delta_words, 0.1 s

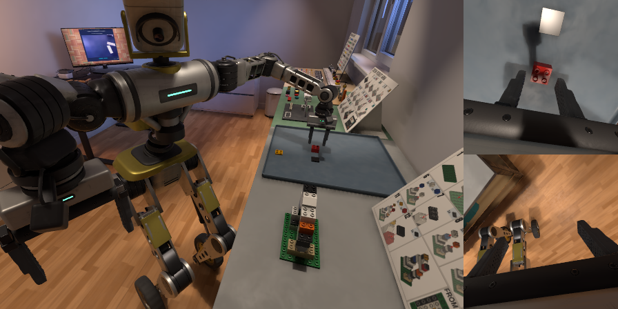R -211 295 226, 0 100 0, -70 0 -71, 110. L 374 469 894, 0 100 0, -95 0 31, 48. Base. Camera 520, 0 51 86, 100 -1 0

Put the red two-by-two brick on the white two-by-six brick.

R right 0 L left 1 down 4 B500500500
